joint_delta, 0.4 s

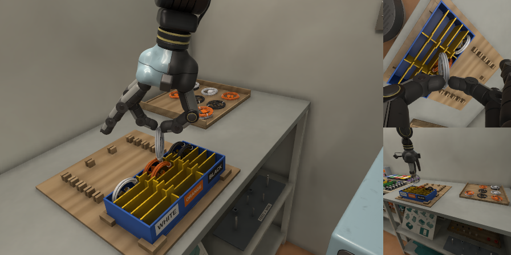R joints -70 22 -63 132 53 36 -74, 546 164 1057, 18 18 -97, 72 64 25, 5, tips 0 -16 158, 30 100 175, 0 12 160, -30 96 176. Torso joints 551. Base. Camera 136 476 1339, 62 -62 -49, -73 -68 -5

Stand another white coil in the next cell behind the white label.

R378562448485519489746495t500508496i500500500m500489493r500500500 B500500500
